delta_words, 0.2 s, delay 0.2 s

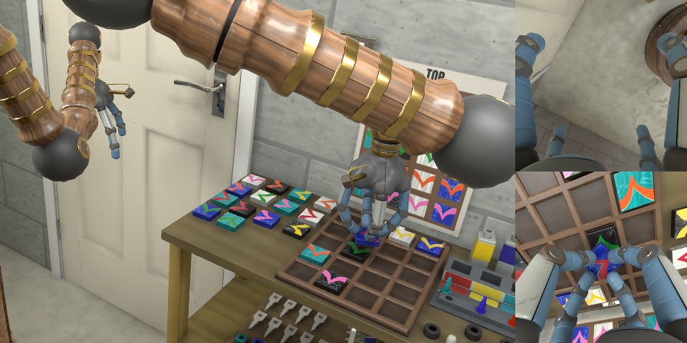R 300 587 964, 2 100 -1, 6 1 100, 31, tips 0 -25 178, 28 0 178, 0 27 178, -27 0 179. L -406 607 1335, 0 100 0, 79 0 -62, 195, tips 0 110 179, 110 0 179, 0 -110 179, -110 0 179. Base. Camera 1461, 4 44 90, 100 -10 0

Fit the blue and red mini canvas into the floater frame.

R right 63 near 12 ccw 31 close 14t500510495i484500492m500485492r516500492 L right 0 B500500500
